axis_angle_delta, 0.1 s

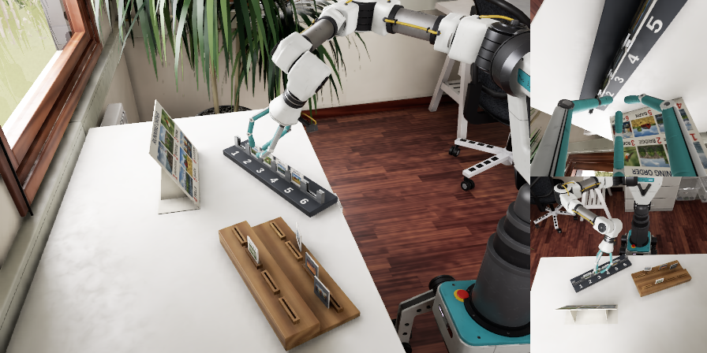R 673 -240 98, 45 -30 -84, 78 58 22, 25, tips 0 -19 200, 17 9 199, -16 10 199. Camera 647 818 744, 1 -82 -57, -100 2 -5

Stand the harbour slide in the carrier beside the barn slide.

position: -1.5 6.7 0.0; rotation: 0.98 -0.06 0.18 11.3; thumb: 0.0 0.0 0.0; index: 0.0 0.0 0.0; middle: 0.0 0.0 0.0
